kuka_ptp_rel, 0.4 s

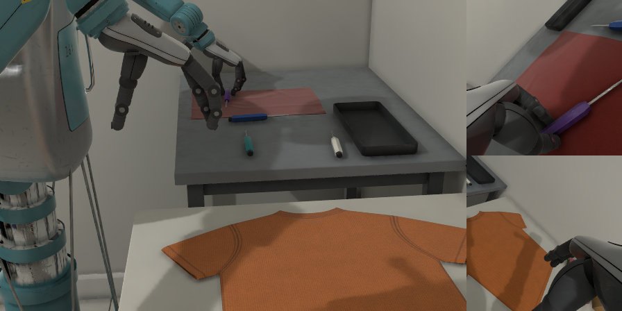R joints -16 60 62 131 78 -98 14, 332 -460 1073, 0 0 -100, 100 0 0, 96, tips 15 -12 123, 21 106 124, 4 106 125. L joints 81 82 -105 105 50 -30 46, 463 441 838, 0 0 -100, -100 3 0, 14, tips 15 -31 125, 21 -59 126, 4 -61 125. Torso joints 301. Base. Camera 372 -1208 1330, 6 92 -38, 100 -7 -3

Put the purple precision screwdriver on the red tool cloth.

R: PTP_REL {A1 0.00, A2 0.05, A3 -0.08, A4 -0.04, A5 -0.03, A6 0.05, A7 0.01}
L: PTP_REL {A1 -0.22, A2 -0.27, A3 0.02, A4 -0.30, A5 -0.18, A6 0.16, A7 0.20}
L: GRIP(18.4)
L: SET_thumb({thumb_x -1.2, thumb_y 9.4, thumb_z 2.3})
L: SET_index({index_x 0.2, index_y -9.3, index_z 2.3})
L: SET_middle({middle_x -0.2, middle_y -4.7, middle_z 1.2})
